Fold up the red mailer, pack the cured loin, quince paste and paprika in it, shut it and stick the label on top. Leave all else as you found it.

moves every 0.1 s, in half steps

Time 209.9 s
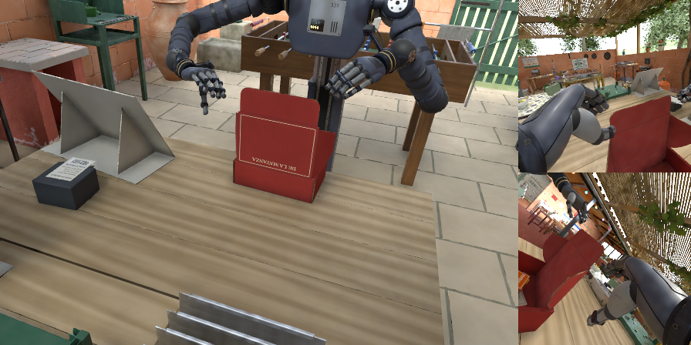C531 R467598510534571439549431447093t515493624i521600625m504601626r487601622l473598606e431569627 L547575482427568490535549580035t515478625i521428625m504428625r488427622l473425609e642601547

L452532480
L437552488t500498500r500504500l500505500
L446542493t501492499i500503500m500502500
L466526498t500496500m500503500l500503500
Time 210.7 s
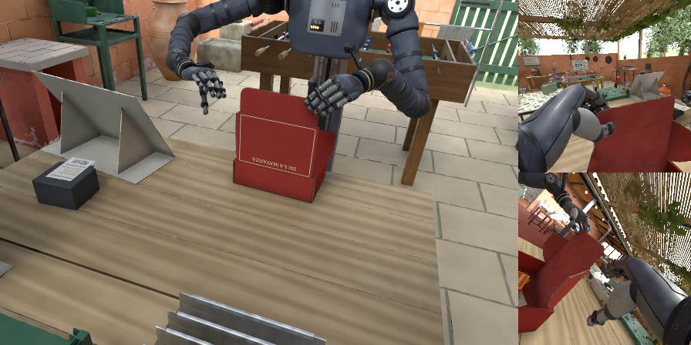C531 R467598510534571439549431447093t515493624i521600625m504601626r487601622l473598606e431569627 L533585479424564490532550581021t515471624i521435625m504434625r488435622l473433609e631606548

Lt500490497i500506499m500502499r500504500l500504500
Lt500498500i500503500m500503500r500504500
Lt500497500i500504500m500505500r500506500l500505500
Li500503501r500506500l500505500
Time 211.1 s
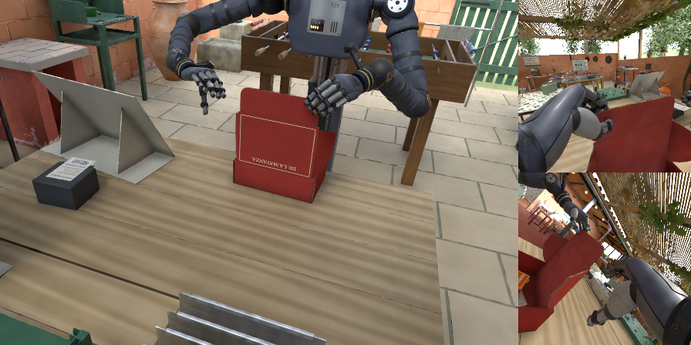C531 R467598510534571439549431447093t515493624i521600625m504601626r487601622l473598606e431569627 L533585479424564490532550581012t515466624i521439625m504438625r488441622l473438609e631606548

Lt500498501i500504500m500505500r500506500l500505500
Lt500497500i500505500m500505500r500506500l500505500
Lt500496500i500506500m500505500l500505500
Lt500495500i500505500m500505500l500504500
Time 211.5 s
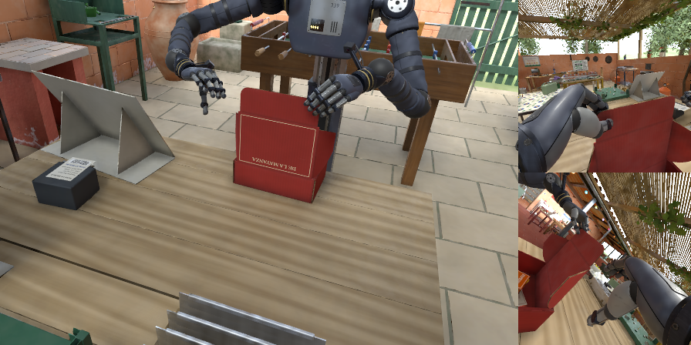C531 R467598509534571439549431447093t515493624i521600625m504601626r487601622l473598606e431569627 L533585479424564490532550581005t515464624i521444626m504444625r488448622l473445609e631606548

Lt500501500i500500499m500505500
Lt500496499i500505499m500501500r500503500l500504500
Lt501485494i499511496m501502498
Lt502474489i499517494m501504497
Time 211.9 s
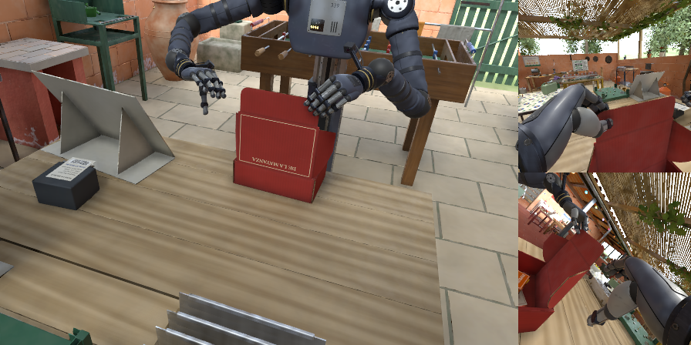C531 R467598509534571439549431447093t515493624i521600625m504601626r487601622l473598606e431569627 L533585479424564490532550581002t516463624i521445626m504447625r488451622l472449609e631606548

Lt503469485i498519491m501506496
hold
Lt502472486i496519491m500504498
hold
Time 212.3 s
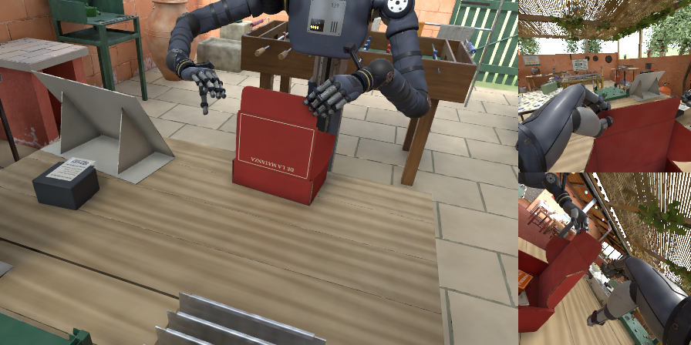C531 R467599509534571439549431447093t515493624i521600625m504601626r487601622l473598606e431569627 L533585479424565490532549581000t517460624i525447626m505449623r488451622l473450609e631606548

Lt501472487m500505498r500505497
hold
hold
hold
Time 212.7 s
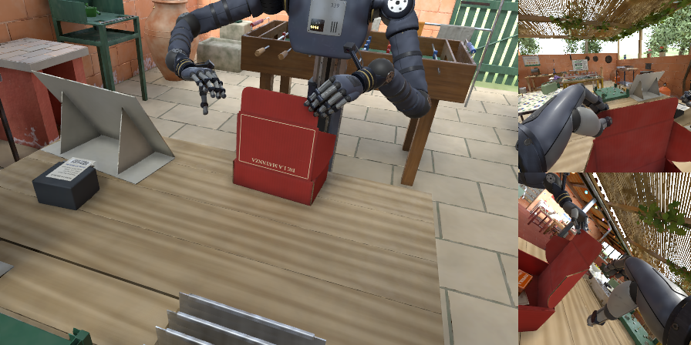C531 R467598509534571439549431447093t515493624i521600625m504601626r487601622l473598606e431569627 L533585479424565490532550581000t516460624i521446626m504449624r487452621l473450609e631606548

L502498502t503473487m500506497r501503499
hold
hold
L500498500
hold
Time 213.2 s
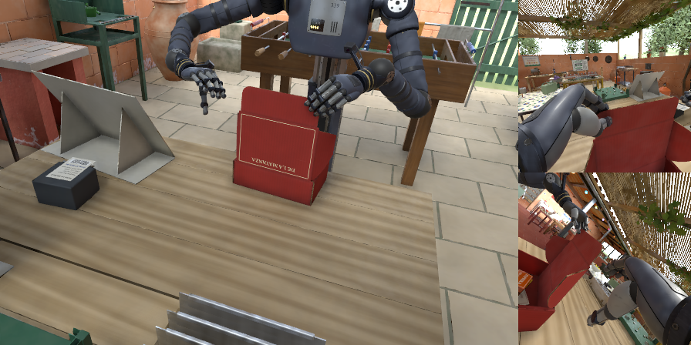C531 R467598509534571439549431447093t515493624i521600625m504601626r487601622l473598606e431569627 L533585479424565490532550581000t516460624i521446626m504449624r487452622l473450609e631606548

L503502506492500503500
L506512515477500509500
L508516519468500514500
L509516521466500514500
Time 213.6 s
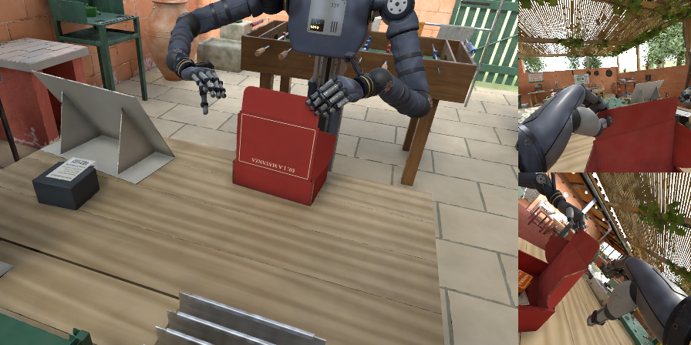C531 R467598510534571439549431447093t515493624i521600625m504601626r487601622l473598606e431569627 L534586482420556479527566570000t516460623i521445626m504449624r487453622l473450609e635609554

L507518521464498512500
L506518519464498512500t501474488i498521491r501502499
L504520517464500514500
L504522517466500514500
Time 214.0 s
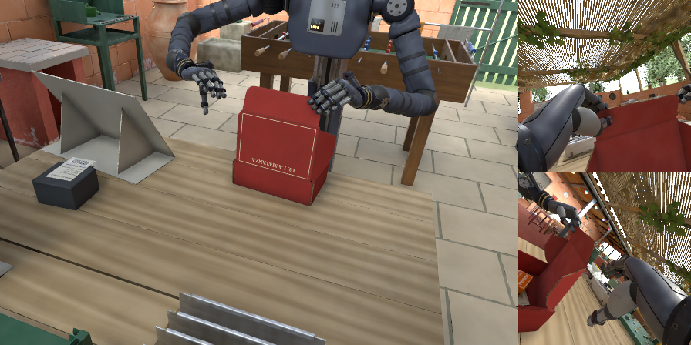C531 R467598510534571439549431447093t515493624i521600625m504601626r487601622l473598606e431569627 L536587485415540466519584550000t517459623i521444626m504449624r488453621l473450609e642609559

L504522517466500514500
L502524514464500514500
L503524512464500512500
L501524512464500512500
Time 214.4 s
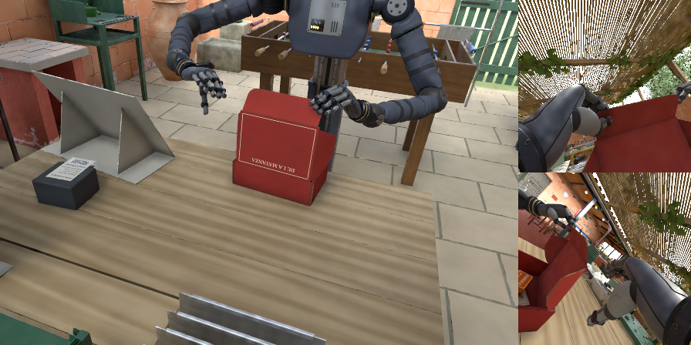C531 R467598510534571439549431447093t515493624i521600625m504601626r487601622l473598606e431569627 L537590489412521458510596526000t517459623i521445626m504449624r488453622l473450609e648605558

L501526512464500514500t500475488i498522490m501507496
L501526510464500514500
L501526510464500512500
L499526508464500512500
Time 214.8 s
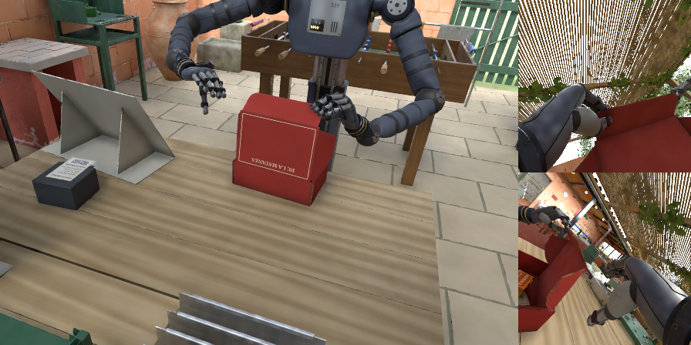C531 R467598510534571439549431447093t515493624i521600625m504601626r487601622l473598606e431569627 L538593491411500455500600500000t516459623i520445626m504449624r488453622l473450609e645606556

L499526508464500514500
L499528506464500514500
L498530502470500510500t499487495i500511496m500504498r500501499
L496534500477500507500t500501500i500501500m500501500r500501500
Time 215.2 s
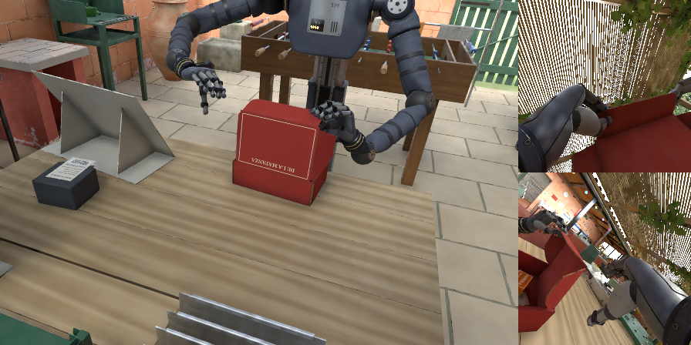C531 R467598510534571439549431447093t515493624i521600625m504601626r487601622l473598606e431569627 L539598492412480457490596476000t516459623i521445626m504448624r487452622l473450609e637607553

L495538495483500506500t500502500i500498500m500499500r500499500l500498500
L493542493489500505500t500503500i499497500m500498500r500498500l500497500
L491542489494500501500t500504500i499496500m500497499r500496500l500495500
L490538485t500506500i500492500m500494499r500494499l500491500
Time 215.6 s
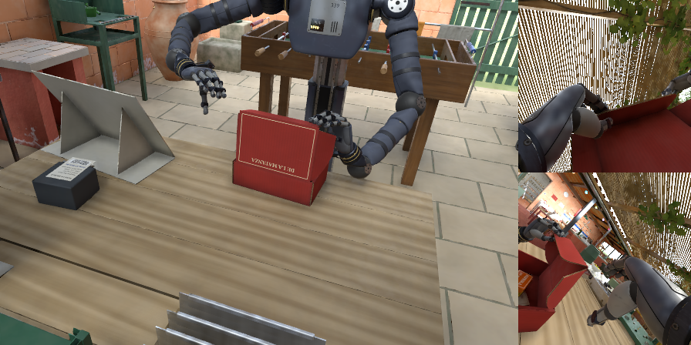C531 R467598510534571439549431447093t515493624i521600625m504601626r487601622l473598606e431569627 L538605491413473459487594467006t516463624i520441626m504442625r486443624l473446609e628608550

L493516491504500497500t500508500i500493499m500492499r500490498l500487500
L498482500513500494500t499515501i501487499m501488499r502483496l498483500
L501460506519500492500t499521501i501483499m501478499r502476496l499479500
L501454506523500491500t499526501i501475499m502472499r502477499l499477500
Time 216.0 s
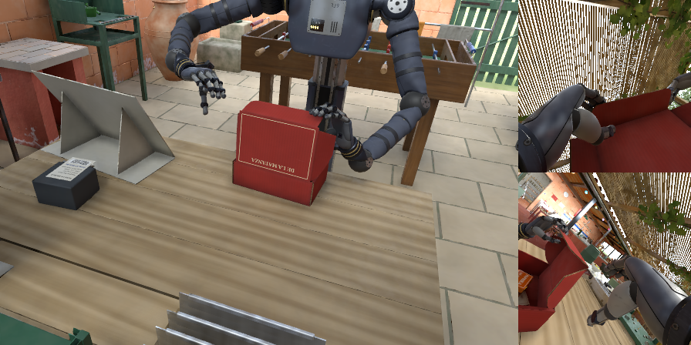C531 R467598509534571439549431447093t515493624i521600625m504601626r487601622l473598606e431569627 L538601490412482457491597477042t515481625i521423626m504423624r488421620l471424610e632608552

L505462505523500491500t500520500i501475498m500479500r500483501l500480499
L513476506521500493500i500483499m499490501r499491501l501488498
L531488510517500494500i500497500m499499501
L557494513513500496500i500505501l501499499
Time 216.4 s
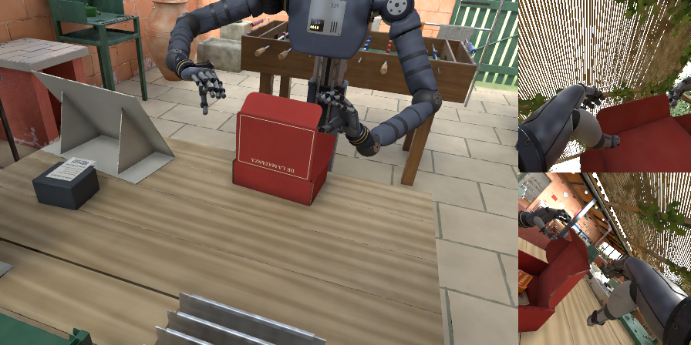C531 R467599509535571439549431447093t515493624i521600625m504601626r487601622l473598606e431569627 L543596492411493455497600492075t515497624i521405625m504408625r487409621l473411609e643607556

L570496503510500497500
L571498483508502497500
L565500462
L561502445504500499500
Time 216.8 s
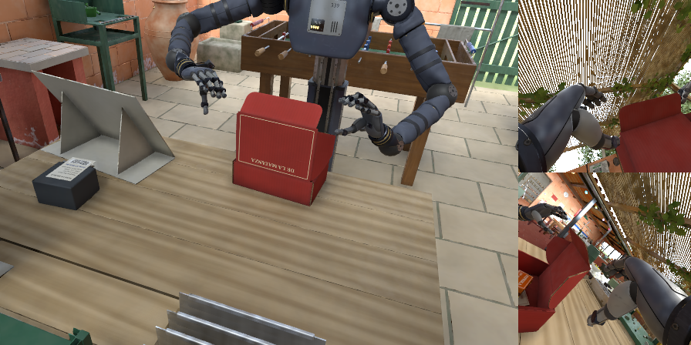C531 R467598510534571439549431447093t515493624i521600625m504601626r487601622l473598606e431569627 L558596487410498456499600497073t515497624i521409625m504409625r487409621l473411609e655601557

L555500442504500497500
L549500448505500493500
L533500458506502487500
L514498469504506480500
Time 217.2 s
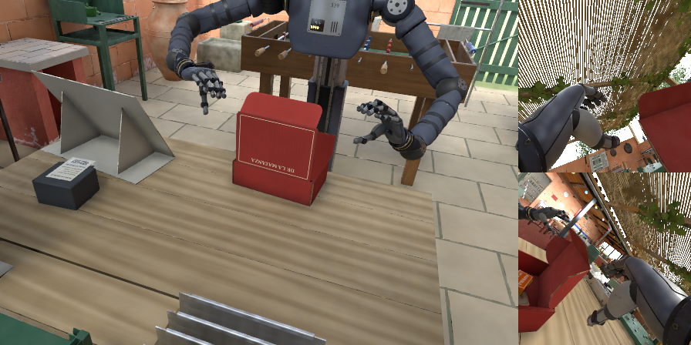C531 R467598510534571439549431447093t515493624i521600625m504601626r487601622l473598606e431569627 L567597476410507457507600501073t515497624i521409625m504409625r487409621l473411609e659595552

L499498478505508474500
L488498486506510468500
L481496492506510465500
L481496494506510465500
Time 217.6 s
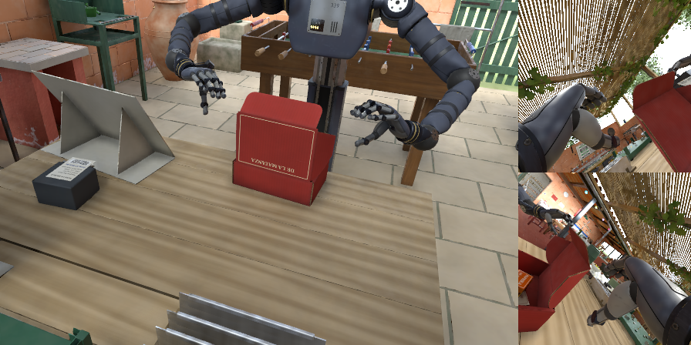C531 R467598509534571439549431447093t515493624i521600625m504601626r487601622l473598606e431569627 L564597473411527464527596504073t515497624i521409625m504409625r487409621l473411609e663585546

L481496494506510466500
L479498491506510466500
L479498491506512465500
L479498491506512465500
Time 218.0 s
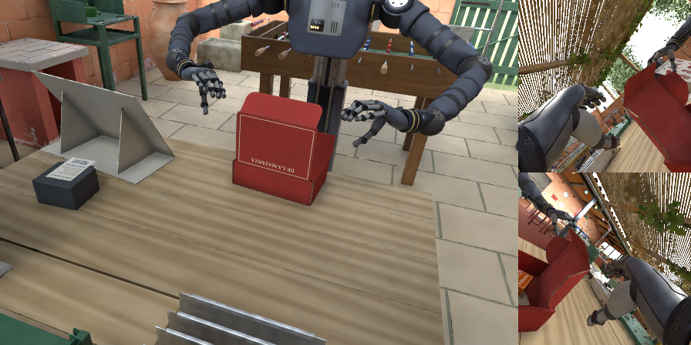C531 R467598509534571439549431447093t515493624i521600625m504601626r487601622l473598606e431569627 L560598472418551473552585504073t515497624i521409625m504409625r487409621l473411609e664574539

L479496491506510465500
L479496491506510465500
L485498494503508474500
L494498497501504488500
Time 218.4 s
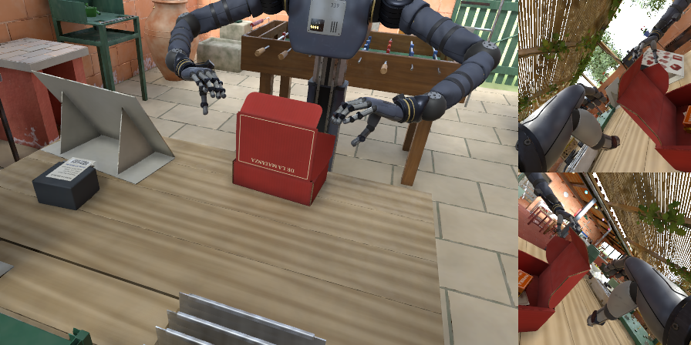C531 R467598509534571439549431447093t515493624i521600625m504601626r487601622l473598606e431569627 L556598471431570480571570503073t515497624i521409625m504409625r487409621l473411609e662562531

L500500500
hold
hold
hold
hold
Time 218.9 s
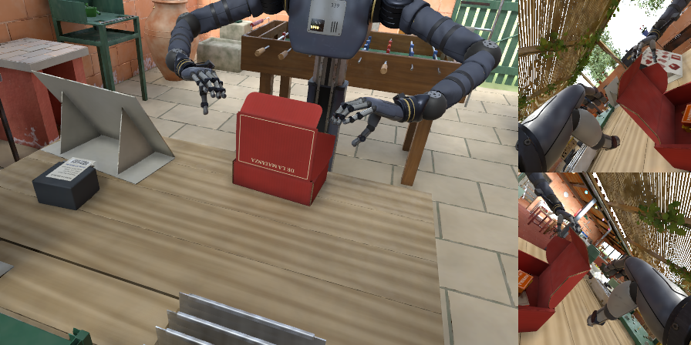C531 R467598509534571439549431447093t515493624i521600625m504601626r487601622l473598606e431569627 L556598471432571481572569503073t515497624i521409625m504409625r487409621l473411609e661562530

L498500500
hold
hold
R530502482 L475504505500502500500t500504500i500496500m500496500r500496500l499494498
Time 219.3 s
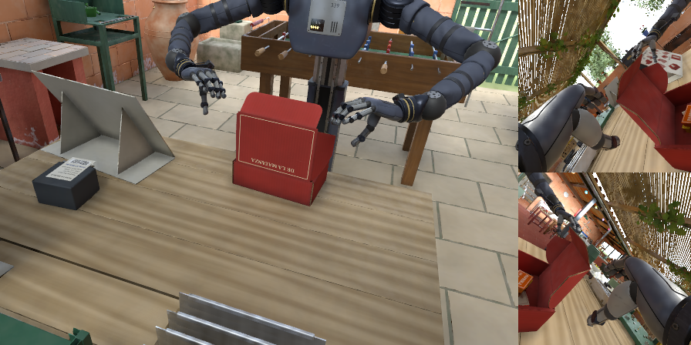C531 R467598509534571439549431447093t515493624i521600625m504601626r487601622l473598606e431569627 L556598471432571481572569503073t515497624i521409625m504409625r487409621l473411609e661562530

R561506463498500500500 L450506512500506502500t500510500i500491500m500491500r500491500l499491497
R574508457 L440508511498508502500i500491500m500491500l500492497
R567506460498502500500t500503500i500498500m500498499r500498500l500501500 L446508510t500503500i500498500m500497500r500497500l500495498
R547504482500510498500t500505501i500497501m500499500 L466506514502494500500t500499500i500501500l499497499
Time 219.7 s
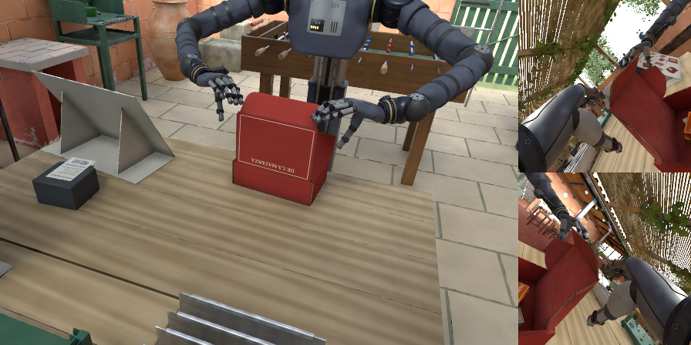C531 R481600501534571438549430448091t515493624i521600625m504600626r487600622l473598606e434572618 L544600473431570483572570499091t515506624i521400625m504400625r487400621l473403606e654565526

R524502503503518494500t500503500i500496500m500498500r500497500l500499501 L490504519506484501500t500496500i500504500m500504500r500503500l499500500
R514500514503520492500t500503500r500497500 L500500520508480503500t500495501m500502500
R513502512501520490500t500509501i500495500m500497500r500495500l500497502 L498502518509480507500t500498500i500503500m500503500r500504500l500502501
R513504506499522488500t500503500i500498500m500495500 L494504513509478509500t500496500
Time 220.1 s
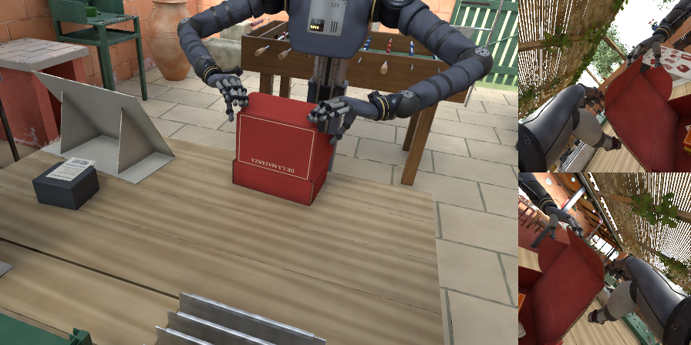C531 R485600502529570435537429440082t515499625i521595625m504598625r488596622l473596607e434573620 L543600477432570478569571513082t515501625i521405625m504404625r487404621l472405607e657568529

R516506504498522486500t500503500i500496500r500496500l500498501 L494506513509478511500t500489501i500505501m500503500r500504500l500502501
R516504504496520483500t500500499m500495500 L494504513508480515500t501478500i499511501m500506500r500503500
R513504506494518483500t501503500m500499500r500496500l500496502 L492502513508482517500t501477500i499512501m500507500r500505500l500504501
R514502504492518483500t501512501i500493501m500496500l500497501 L492502513508482517500t502476498i500513500m500508500r500503500l500503501
